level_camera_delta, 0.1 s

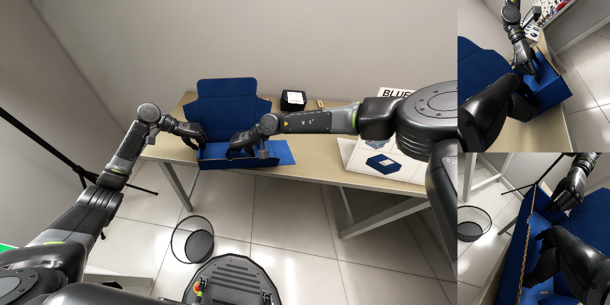R 36 495 409, 3 99 14, -97 0 23, 67, tips 17 -10 123, 15 101 125, 6 44 75, -10 40 66, -22 40 59. L -122 463 425, 26 96 3, -96 26 -4, 3, tips 15 -34 124, 17 -54 125, 6 -49 65, -10 -42 57, -22 -41 51. Base. Head 10 43. Camera 1310, -1 76 65, 100 2 0

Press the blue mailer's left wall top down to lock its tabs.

R498493500499497500494t501500500i502491502m500500499r500500500l500500500 L499511499497499501497t501489497i501508497m500503501r499499499l500500500 B500500500 E501500
